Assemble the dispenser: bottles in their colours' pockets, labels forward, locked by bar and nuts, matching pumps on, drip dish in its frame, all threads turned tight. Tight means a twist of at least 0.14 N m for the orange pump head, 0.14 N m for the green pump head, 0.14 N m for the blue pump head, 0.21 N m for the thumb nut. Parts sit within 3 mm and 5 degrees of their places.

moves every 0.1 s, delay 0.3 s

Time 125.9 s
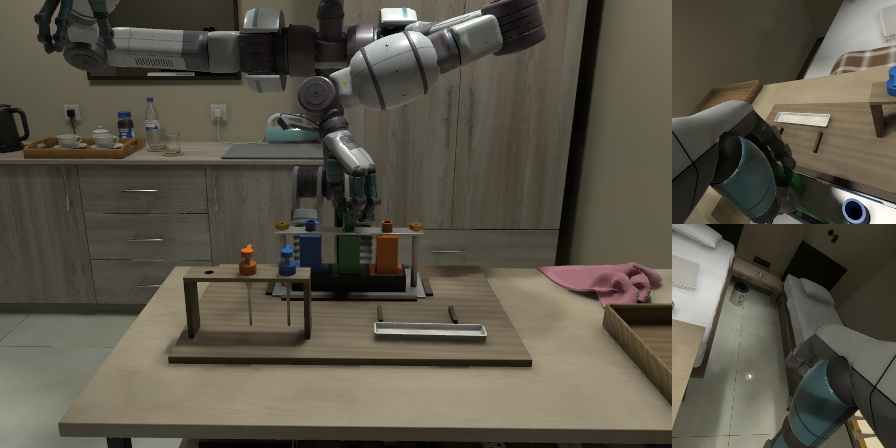C519 R368506570501600500457501410119t521486652i530630654m506630655e325507678 L509589538501600498431502572020t521465653i534424655m509424654e596496576

L497501499
L497500498
L498500497
L499501497t502481495i498511497m499508497
L501501497t502485496i498508497m499505498
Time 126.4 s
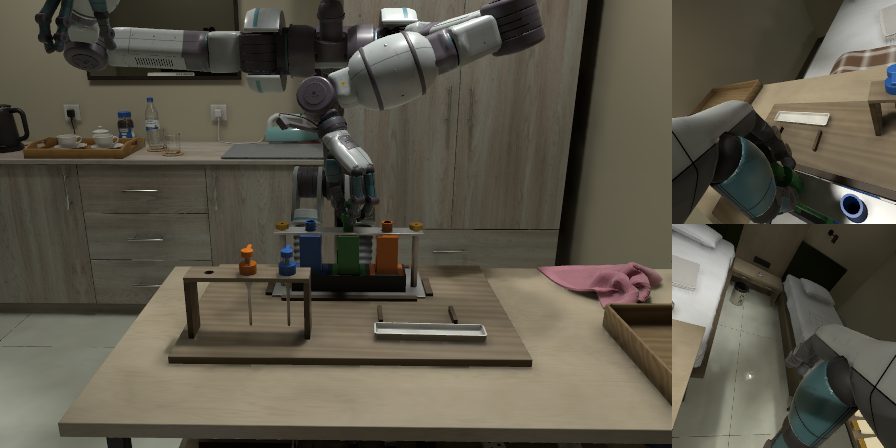C519 R369506570501600500457501410119t521486652i530630654m506630655e325508678 L508589538501600498431503572020t521465653i534424654m509424654e594496576

L502500498
L503500498
L503500499
L502501501t502482496i499509498m500506498
L500501502t502480495i499510497m500507497
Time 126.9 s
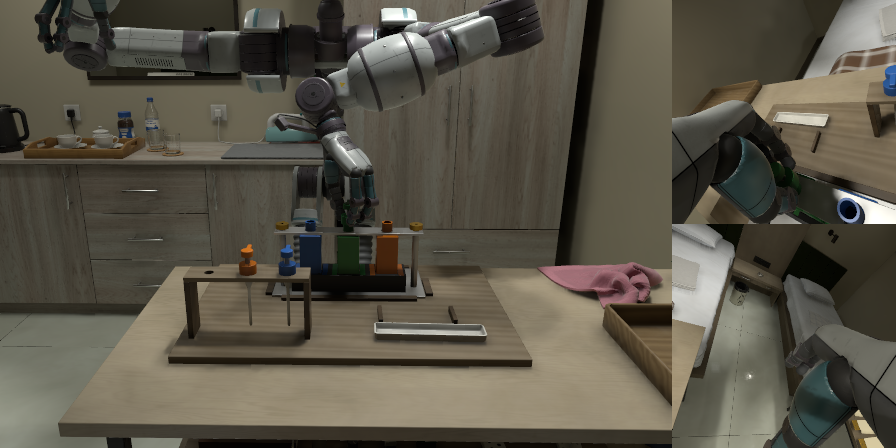C519 R369506570501600500457501410119t521486652i530630654m506630655e325508678 L508589537501600498431502572021t521465653i533424654m509424654e595496576

Lt502481495
Lt502486496i498509497m500506498
hold
hold
L500501500
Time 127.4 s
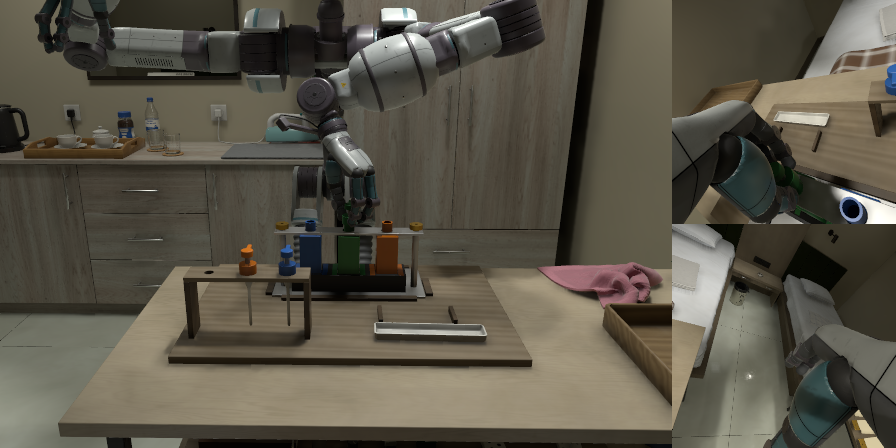C519 R369506570501600500457501410119t521486652i530630654m506630655e325508678 L508589537501600498431502572020t521465653i534424655m509424654e595496576

L500503500
L500505500
L500506500
L500506500
L500500500t502483495i499510497
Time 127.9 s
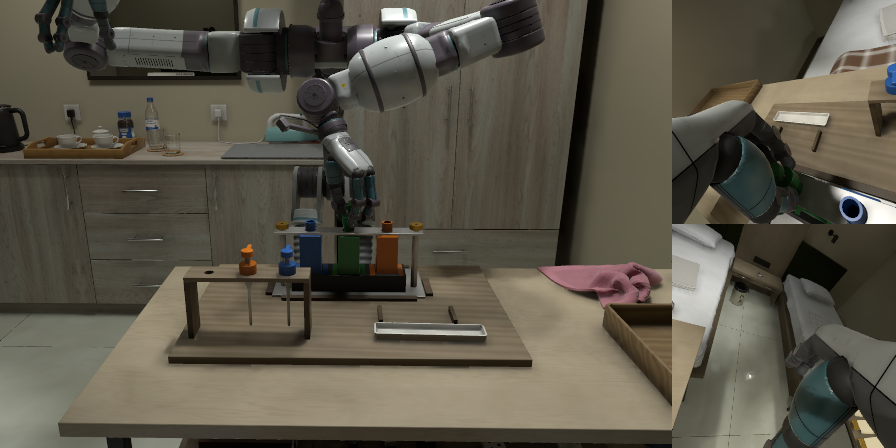C519 R369506570501600500457501410119t521486652i530630654m506630655e325507678 L508590537501600498431502572021t521465653i533424655m509424654e595497575

L501499500t502481495m500506497
hold
Lm500507497
hold
hold
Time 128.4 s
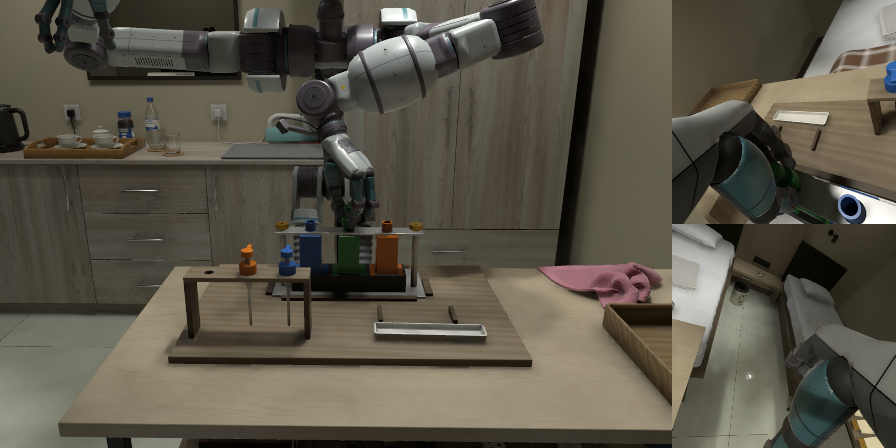C519 R369506570501600500457501410119t521486652i530630654m506630655e325508678 L508590537501600498431502572020t521465653i534424654m509424654e595498575

Lt501487497i498507498m499505498
Lt500496499i499502499m500502499
L500499500t500501500i500499500m500499500
hold
Li500499500m500499500
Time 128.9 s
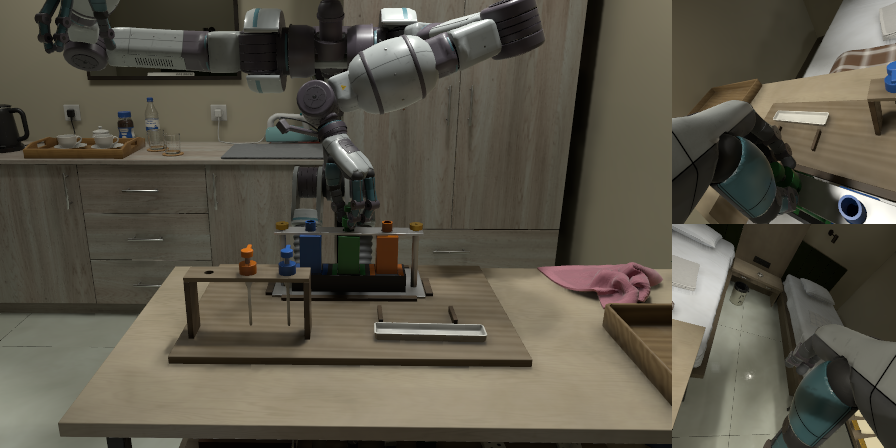C519 R369506570501600500457501410119t521486652i530630654m506630655e325507678 L508590537501600498431502572021t521465653i534424655m509424654e595498575

Lt500501500i500499500m500499500
Lt500503500i500497500m500497500
L500499500501500500500t500507500i500490500m500490500
L501494500502500501500t500508500i500489500m500489500
L502488500502502501500t501505500m500492500
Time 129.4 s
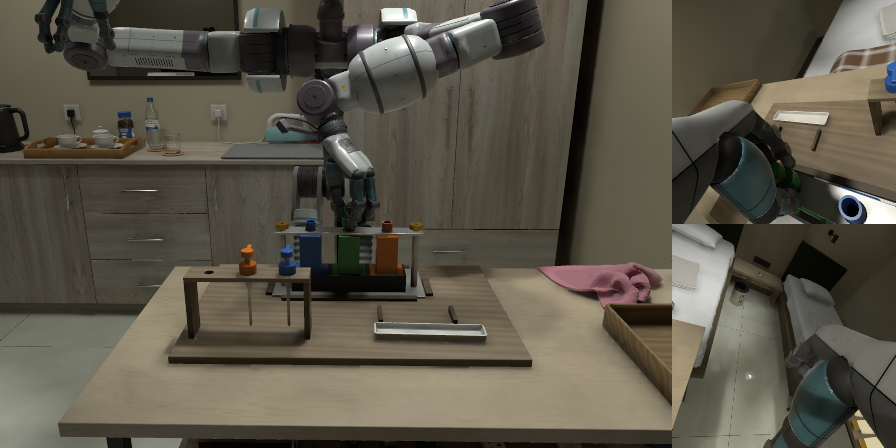C519 R369506570501600500457501410119t521486652i530630654m506630655e325507678 L508590537501600498431502572025t521468653i534422655m509422654e595497575

L508486501502512501500t501501500
L514489502501522501500e534487518
L519494498500528501500t500498500e541489523
L518497492500529501500e541494524
L513500484500530501500e535499522
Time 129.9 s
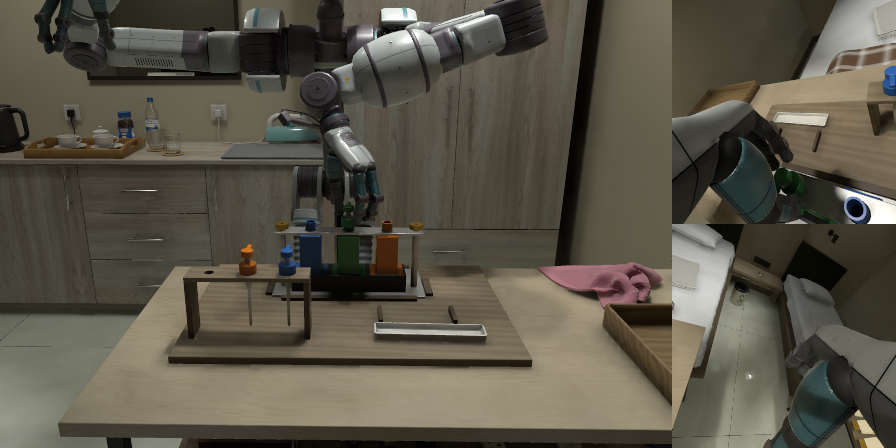C519 R368506570501600500457501410119t521486652i530630654m506630655e325508678 L510586538500600501439500579043t522475653i534410655m509411654e603494580

L507501479500530501500t498498500e529500519
L499501476499530501500m500500501e521502514
L492501475499528501500t498497500e512502508
L485500478499524501500e501500501
L479500482500519501500t500497500
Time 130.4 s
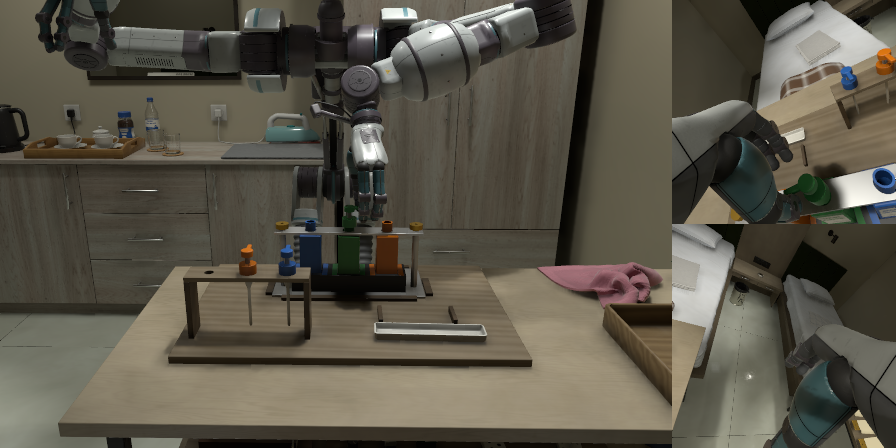C519 R369506570501600500457501410119t521486652i530630654m506630655e325508678 L516585530501600501492499600044t521475653i534410655m509411654e618492589

L475501490500511501500
L475501498
L477501507t502498500
L481500513
L488500520t503499500e495498497
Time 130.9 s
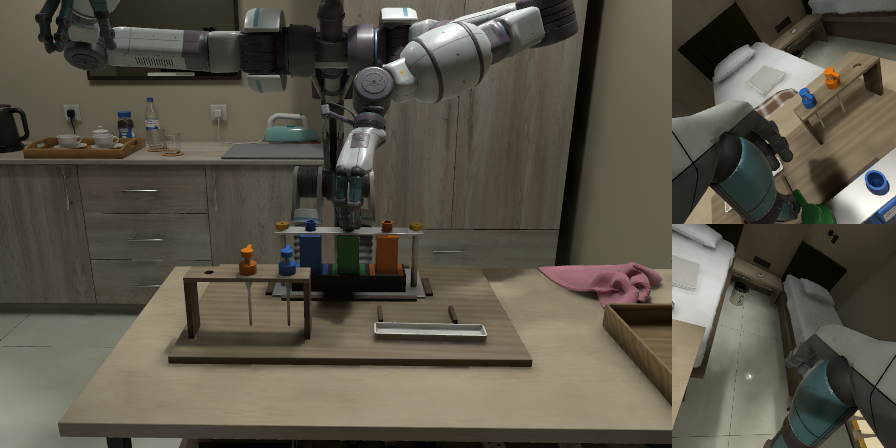C519 R369506570500600500457501410119t521486652i530630654m506630655e325507678 L507585523501600501519499598042t519473653i534410655m509411655e614492586

L495500523t503501500e501496501
L504501524e507497505
L511501521t501504500
L518501515
L522501508t500504500
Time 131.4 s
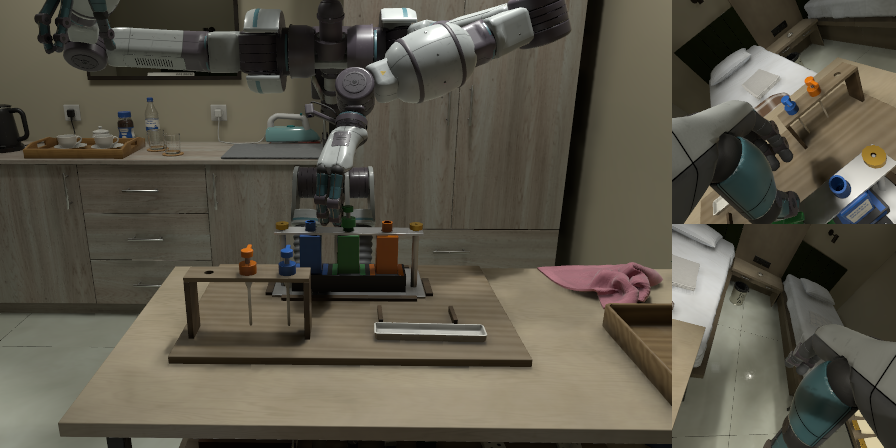C519 R369506570501600500457501410119t521486652i530630654m506630655e325507678 L500585531500600500519500598038t522470653i534410655m509411655e613492585

L524500499t499504501
L522501492
L517501485t497502500e511499508
L511501480e504497503
L503500476500501500500t497499500e495498497
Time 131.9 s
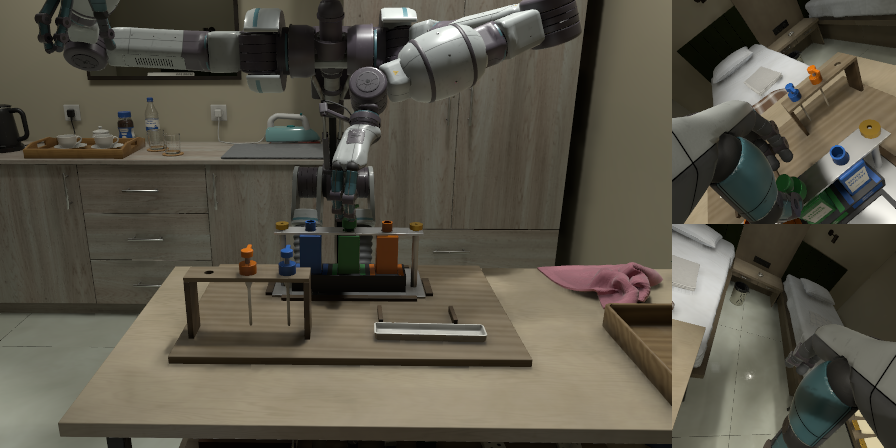C519 R369506570501600500457501410119t521486652i530630654m506630655e325507678 L510585536500600500519500598043t524474653i534410655m509411655e622493592

L496501476t497498500e491500493
L487500480t498497500e485499489
L481501486t499496499
L477500494t500496499
L477500501t501496499
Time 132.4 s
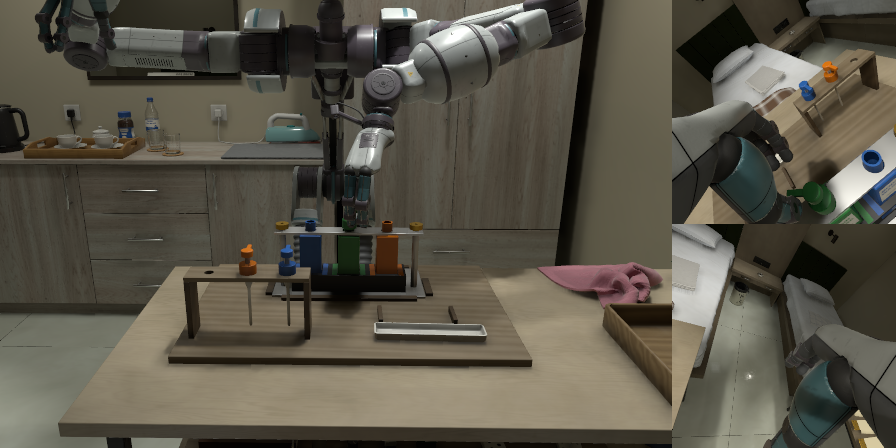C519 R369506570501600500457501410119t521486652i530630654m506630655e325508678 L512586525500600501520499598046t520477654i534410655m509411655e620493590

L479500510t502497500
L483500517t503498500e489497494
L490501522t504499500
L498500524t504501500
L507500523
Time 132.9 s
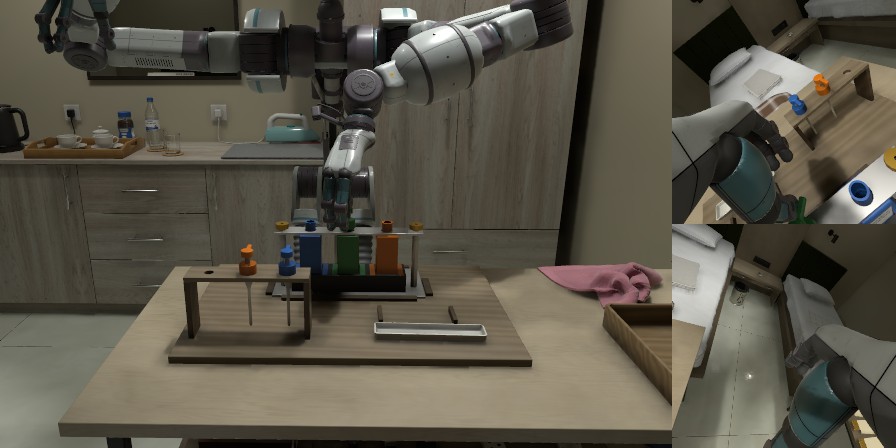C519 R369506570501600500457501410119t521486652i530630654m506630655e325508678 L502586525500600500520500598040t519471653i534410655m509411655e612493585

L514500519t501504501
L516500512t500504501e514497510
L516501507t498506501
L511501504t494509501
Lt491512501
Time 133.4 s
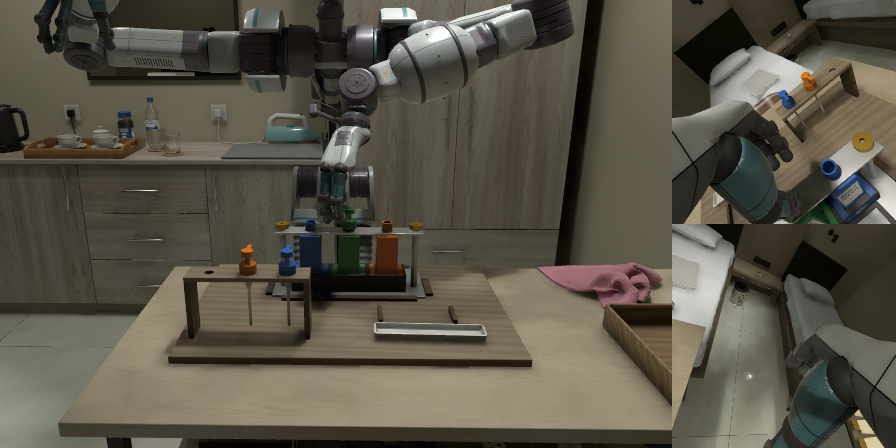C519 R368506570501600500457501410119t521486652i530630654m506630655e325508678 L503586536500600500520500598036t526467652i534410655m509411655e617493588

Lt489514501
Lt487515501
Lt486515501
Lt485516501
L503501501t484517501m500499500
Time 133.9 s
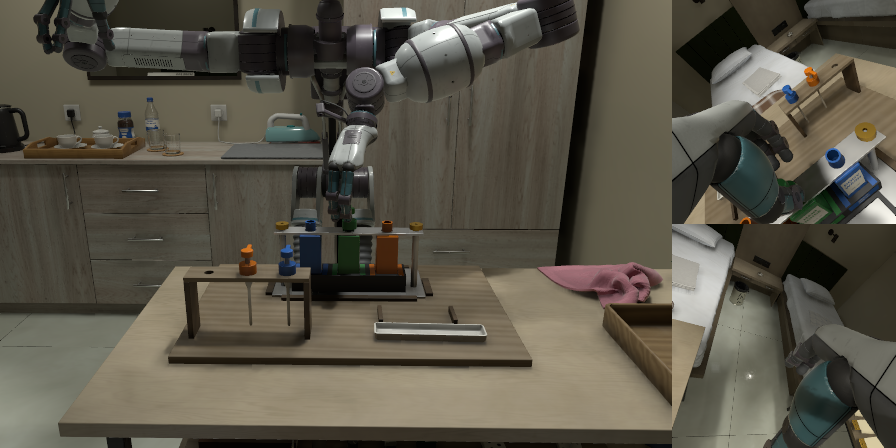C519 R368506570501600500457501410119t521486652i530630654m506630655e325508678 L506586537500600500520500598036t529467652i534410655m509411655e618492589

L500499500t483522500i499497500m500496500
L496495499t483522499
L497483498500500500500t484520498i500497500
L498471495500498500500t486515498e497484502
L492470479500488500500e480481492
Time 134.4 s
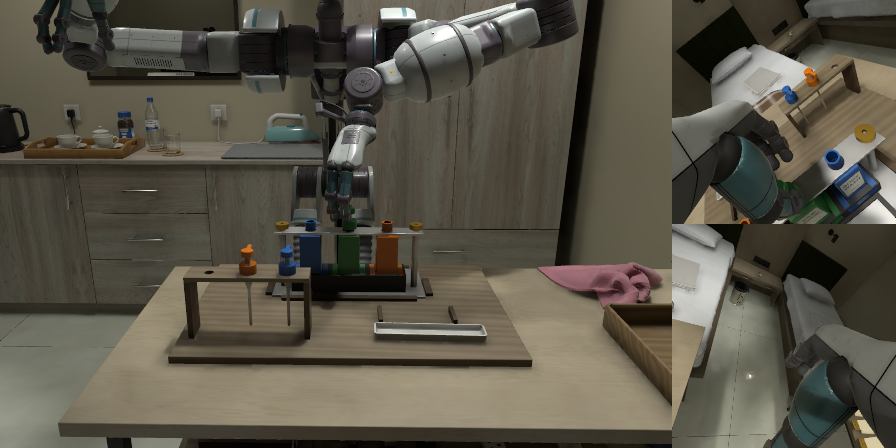C519 R368506570501600501457501410119t521486652i530630654m506630655e325508678 L504585536500600500519500598046t523475654i534409655m509409655e617492588

L480479460500478500500t506493501e456487477
L471493447501471499500t511487501e440495468
L468503442501469499500t511487501e432503467
L469508442500468499500t506492500e428510469
L471510443499468499500e426514473
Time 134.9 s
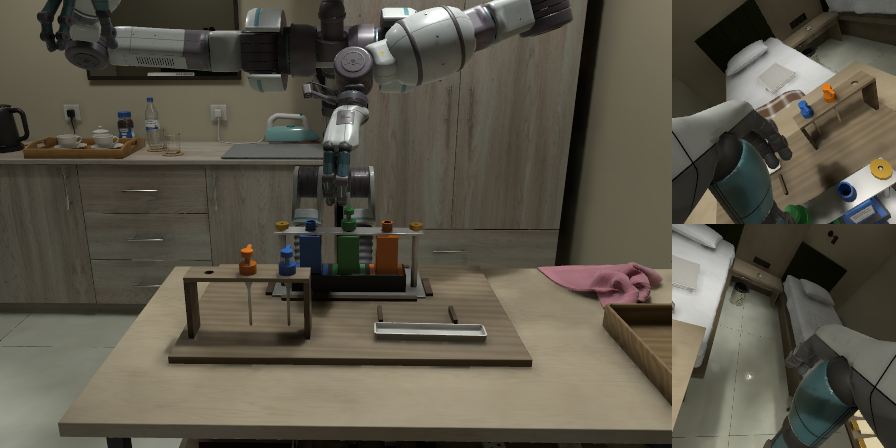C519 R370505570500600500457500410119t521486652i530630654m506630655e325507678 L499574526499600500498500600061t512488653i534407655m509407655e603486581

L473512445499469499500e424519477
L474514449498471499500
L479518462498478499500
L486520477499486499500
L494514490
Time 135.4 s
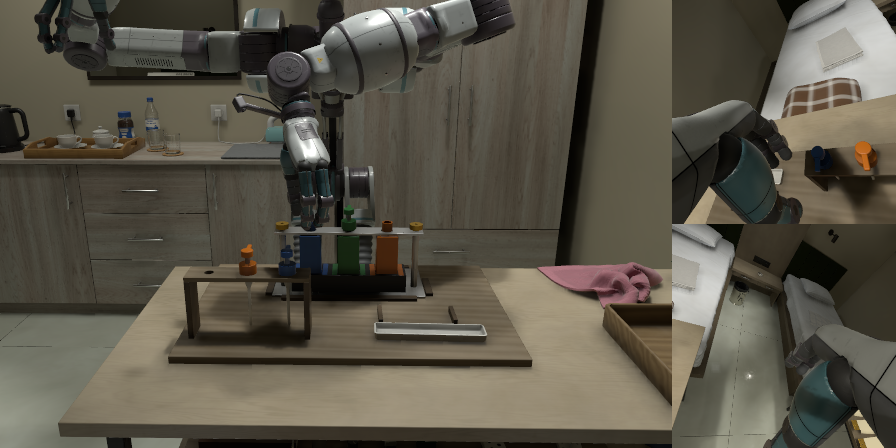C519 R369505570500600500457501410119t521486652i530630654m506630655e325507678 L484578497499600502445498584050t521478653i534407655m509407655e566494568

L499505497498498500500
hold
hold
hold
hold
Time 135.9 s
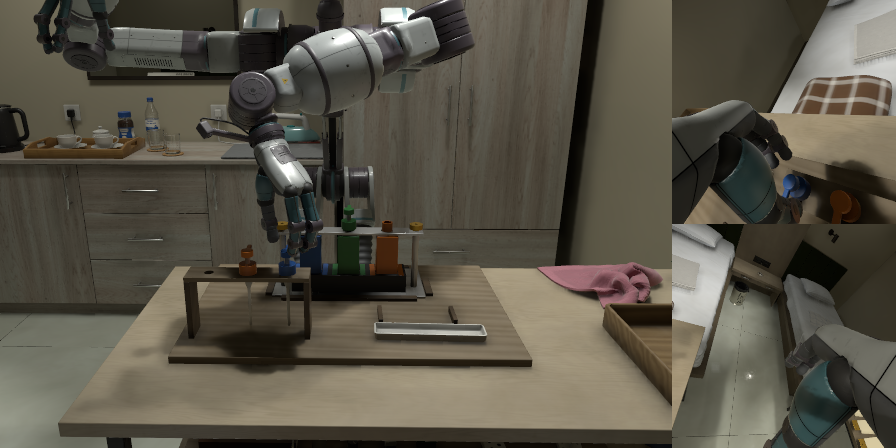C519 R369506570501600500457501410119t521486652i530630654m506630655e325507678 L480585488500600501431499573050t521478653i534407655m509407655e556500567

L499501499
L499501499
hold
hold
hold
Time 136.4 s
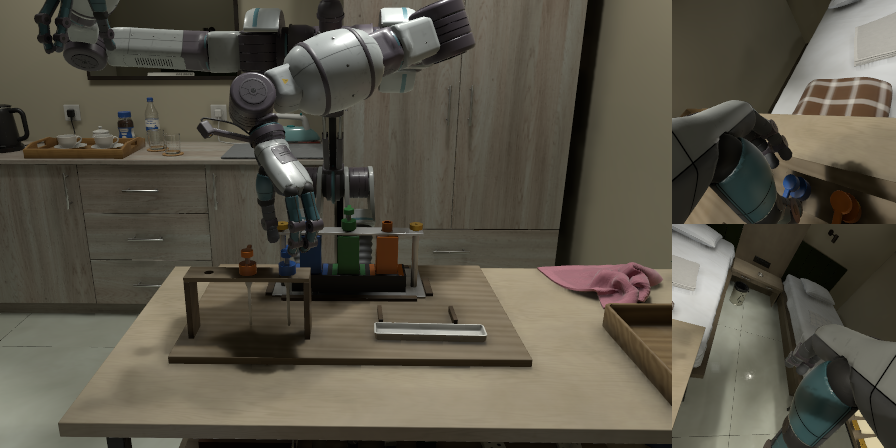C519 R369506570501600500457501410119t521486652i530630654m506630655e325507678 L479585488500600500432500573050t521478653i534407655m509407655e556500567

L500508500i500502500m500502500
L501516500t500496500i500505500m500506500e498506499
L502521501i500505500
L501519500t500495500i500505500m500506500
L501518500t500496500i500506500m500506500
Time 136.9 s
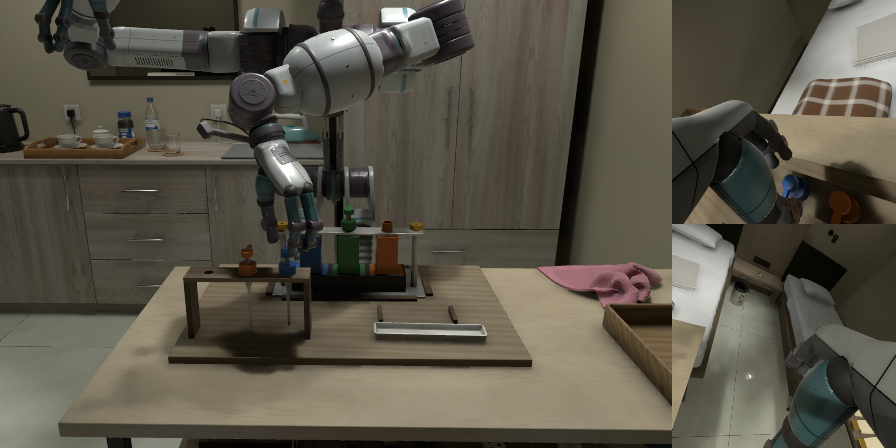C519 R369506570501600500457501410119t521486652i530630654m506630655e325507678 L479587488500600500432500573049t521478653i534408655m509408655e556502566

L500516500t500496500i500506500m500506500
L500510500t500496500i500506500m500506500
Lt500496500i500506500m500506500
Lt500495500i500506500m500506500
Lt500495500i500506500m500506500
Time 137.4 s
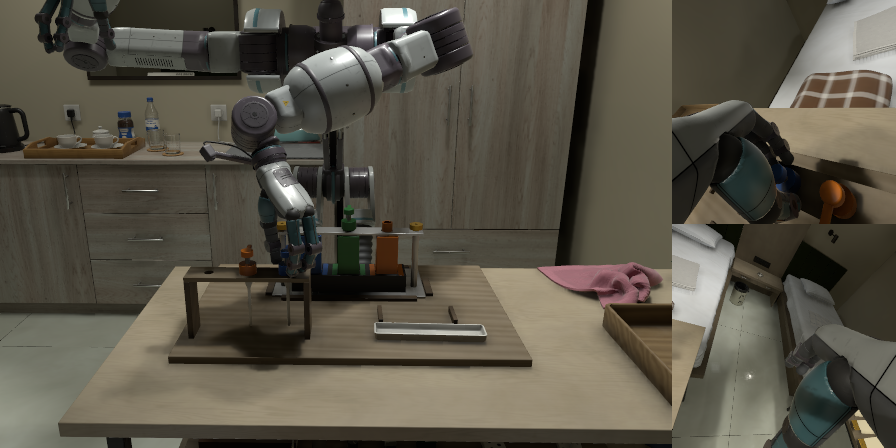C519 R369506570501600500457501410119t521486652i530630654m506630655e325508678 L480596488500600500432500573034t521471653i534417655m509418655e555506566

L499503500501500500500t500495500i500507500m500506500
Lt500496499i499504499m500503499
Lt501487497i499506498m499506497
Lt502479494i498508497m499509495
L500503501t502478493i498510496m499510495
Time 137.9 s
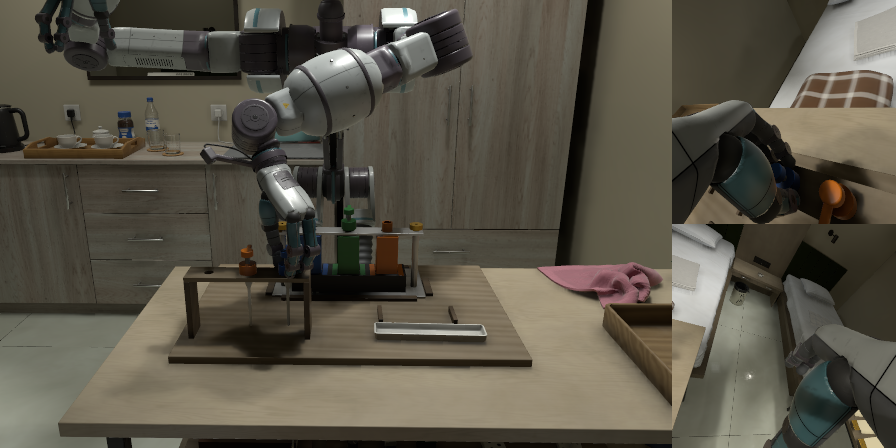C519 R369506570501600500457501410119t521486652i530630654m506630655e325508678 L480596488500600500431500573023t521467654i534423656m509424656e555506566

Lt502477493i498512496m499512495
Lt501479494
hold
L500500501
L499488500e501490501
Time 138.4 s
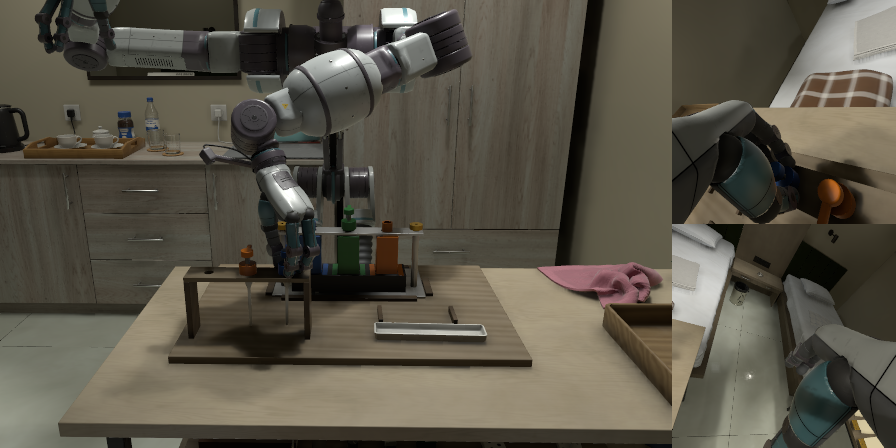C519 R369506570501600500457501410119t521486652i530630654m506630655e325508678 L480596488500600500431500573020t522464653i534423654m509424654e555506566

L500472500e501481501
L500452499e505472503
L500442500e506469504
L500438502e505467505
L501439506e509467507
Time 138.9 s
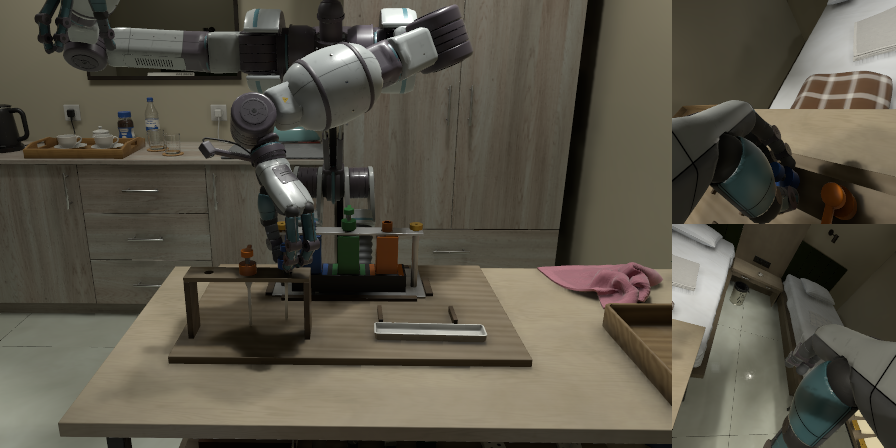C519 R369506569501600500457501410119t521486652i530630654m506630655e325508678 L480589488500600500431500573020t522465653i534423654m508425654e556500567

L504446520e515467508
L506457537500500499500e522470509
L508470550e526473510
L510482558500499499500e526480509
L510491562e526484509
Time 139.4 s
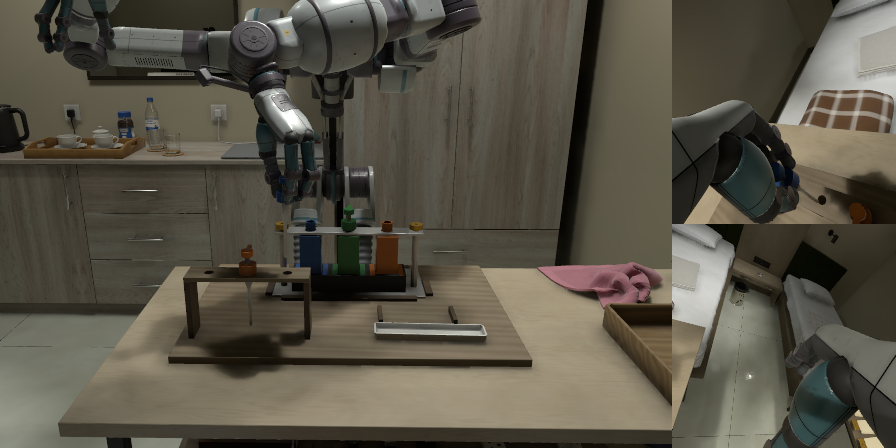C519 R368506570501600500457501410119t521486652i530630654m506630655e325507678 L480559494500600500431500573020t522465653i534423654m508425654e563483570

L510499563501499499500e523491507
L510504560500499499500e519493506
L509513556e513497504
L506521540e506505500
L504523522
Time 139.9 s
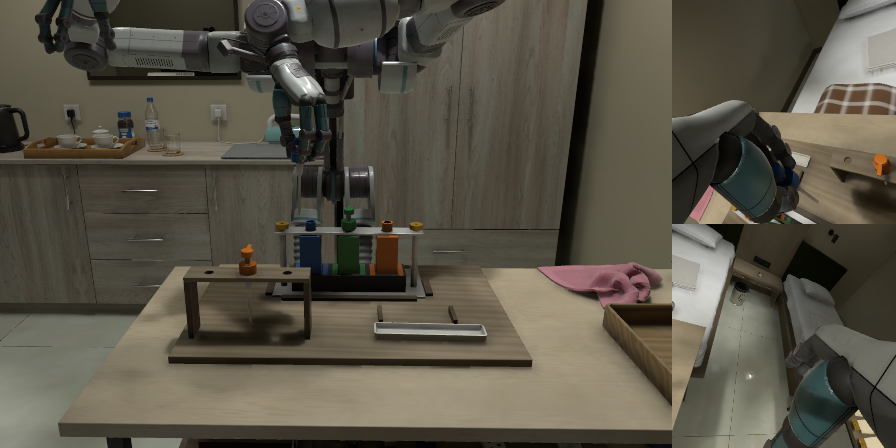C519 R369506570501600500457501410119t521486652i530630654m506630655e325508678 L485552524501600497431502572020t522465653i534423654m508425654e576475575

L501518508
L500508502t500479494
hold
hold
hold
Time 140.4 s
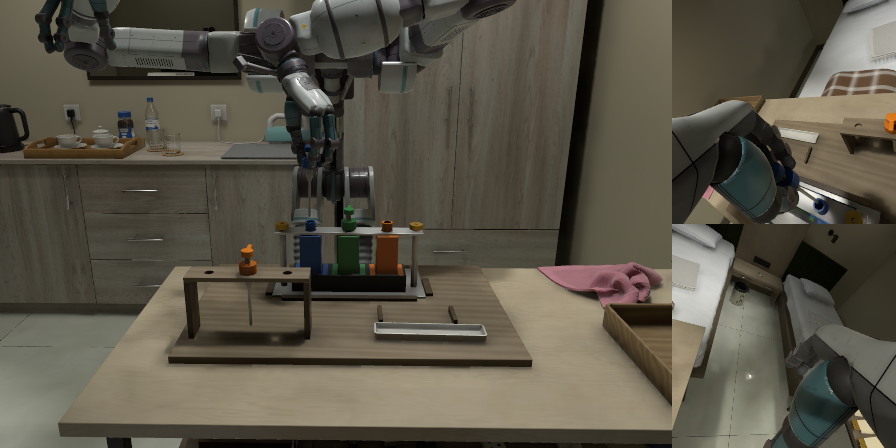C519 R369506570501600500457501410119t521486652i530630654m506630655e325508678 L488560538501600498430502572020t521465653i534423654m508425654e578478574

hold
L500500500
L501500500
hold
hold
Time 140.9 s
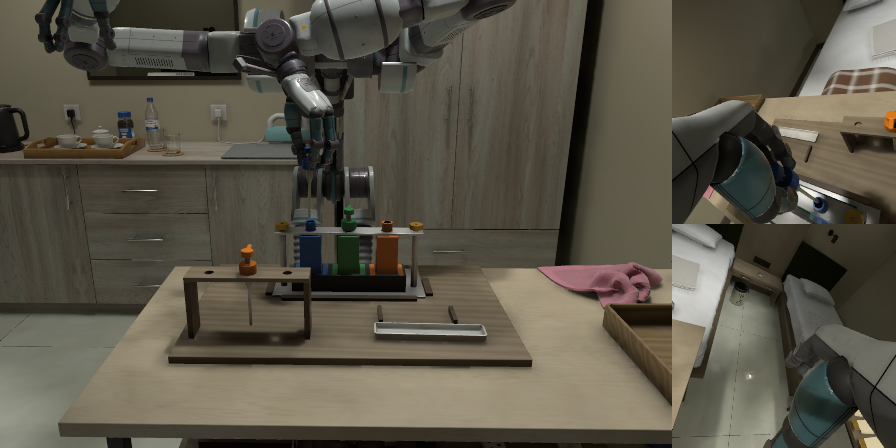C519 R369506570501600500457501410119t521486652i530630654m506630655e325508678 L488560538501600498430502572020t520465653i534424654m508424655e578478574

hold
L499509500500500498500
L499519500
L499531500501500498500
L500537500e495517494
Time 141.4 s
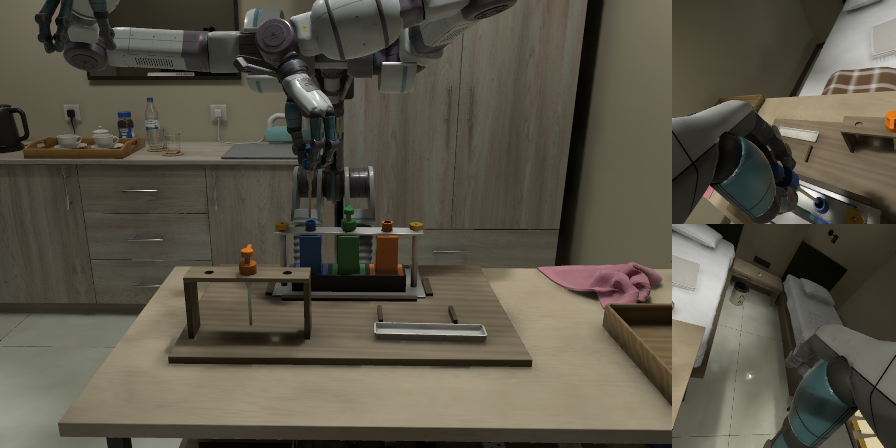C519 R369506570501600500457501410119t521486652i530630654m506630655e325508678 L488560538501600498430502572020t520465653i534424654m508424655e577478574

L500541500e493521493
L500540501e494520494
L500536501
L500525500
L501516500
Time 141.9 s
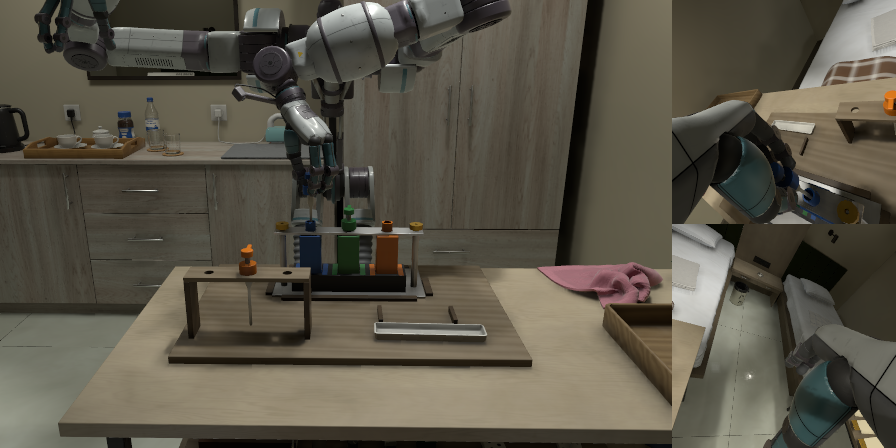C519 R369506570501600500457501410119t521486652i530630654m506630655e325508678 L488578538504600499430503572020t520465653i534424654m508424655e574488571

L500506500
hold
hold
Lt502478494
L500502500
